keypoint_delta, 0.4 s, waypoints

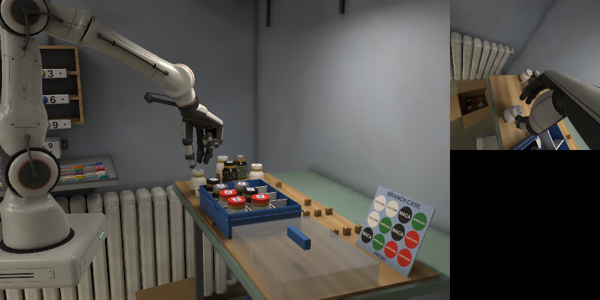R -91 314 1330, 0 100 0, 45 0 89, 43, tips 21 34 176, 34 99 178, 9 99 178, -14 57 94, -30 55 84. Base. Camera 446, 0 21 98, 100 1 0

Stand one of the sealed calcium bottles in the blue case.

R499536499499500497503500505t500500500i500500500m500500500r499500500l500500501 B500500500
